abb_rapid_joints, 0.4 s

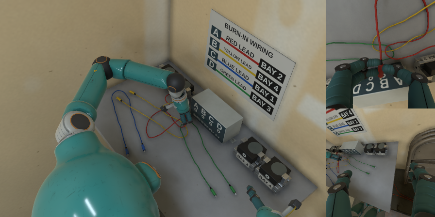R joints 99 135 -68 139 -57 47 -70, 358 -314 302, 63 38 -68, 25 -93 -28, 126, tips 0 -75 146, 12 74 147, -12 74 147. L joints 78 67 -56 113 79 -88 -46, 484 212 100, 22 -1 -98, 32 95 6, 4, tips 0 11 128, 12 -9 130, -12 -11 130. Torso joints 467. Base. Camera -119 -468 1148, 40 55 -74, 81 -59 0
T_ROB_R: MoveAbsJ [99.3,134.6,-68.1,138.8,-57.2,46.6,-70.1], vmax, fine, tool0;
T_ROB_R: g_MoveTo 126.1;
T_ROB_R: Set_thumb [0.0,-75.0,145.6];
T_ROB_R: Set_index [11.5,73.8,146.7];
T_ROB_R: Set_middle [-11.5,73.8,146.7];
T_ROB_L: MoveAbsJ [78.4,66.7,-56.2,113.2,78.7,-88.4,-46.0], vmax, fine, tool0;
T_ROB_L: g_MoveTo 4.1;
T_ROB_L: Set_thumb [0.0,11.4,128.0];
T_ROB_L: Set_index [11.5,-9.0,130.2];
T_ROB_L: Set_middle [-11.5,-10.6,129.5];
Set_torso [466.6];
Set_base [0.0,0.0,0.0];

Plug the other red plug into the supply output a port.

T_ROB_R: MoveAbsJ [99.3,134.6,-68.0,138.9,-57.1,46.6,-70.2], vmax, fine, tool0;
T_ROB_R: Set_thumb [0.0,-74.9,145.6];
T_ROB_R: Set_index [11.5,73.6,146.8];
T_ROB_R: Set_middle [-11.5,73.6,146.8];
T_ROB_L: MoveAbsJ [79.9,58.4,-59.4,87.6,83.5,-93.5,-49.3], vmax, fine, tool0;
T_ROB_L: g_MoveTo 0.0;
T_ROB_L: Set_thumb [0.0,0.0,120.9];
T_ROB_L: Set_index [11.5,1.6,124.6];
T_ROB_L: Set_middle [-11.5,-1.4,124.3];
